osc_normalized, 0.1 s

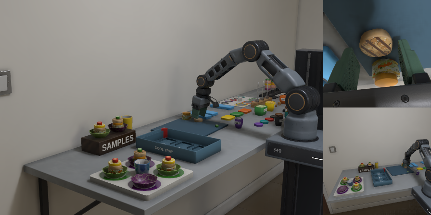R -9 -570 46, 0 -19 -98, 100 -1 1, 55. Base. Camera 1871 625 609, -77 -59 -23, -61 79 1

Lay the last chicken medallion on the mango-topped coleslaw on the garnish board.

[-0.001, -0.004, -0.036, 0.000, 0.000, 0.000, -0.09, 0.000, 0.000, 0.000]
